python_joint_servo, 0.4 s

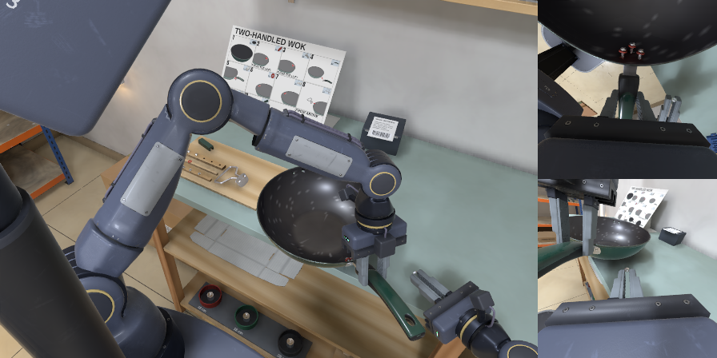R joints 92 83 83 112 -36 36 91, 464 -247 85, 56 79 -25, 83 -50 25, 7. L joints -27 57 23 79 -20 61 -73, 404 -164 109, -17 -22 -96, 78 -63 0, 31. Torso joints 526. Base. Camera -63 -209 746, 63 39 -67, 52 -85 0
right.servo_j([1.614, 1.441, 1.452, 1.952, -0.629, 0.629, 1.588])
right.gripper.move(0.007)
left.servo_j([-0.471, 0.991, 0.403, 1.373, -0.352, 1.065, -1.272])
left.gripper.move(0.031)
torso.move(0.526)
base.move(0.000, 0.000, 0.000)

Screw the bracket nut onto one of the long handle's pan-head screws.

right.servo_j([1.507, 1.222, 1.545, 1.864, -0.720, 0.886, 1.489])
right.gripper.move(0.004)
left.servo_j([-0.469, 0.997, 0.400, 1.378, -0.355, 1.055, -1.272])
left.gripper.move(0.001)
torso.move(0.531)
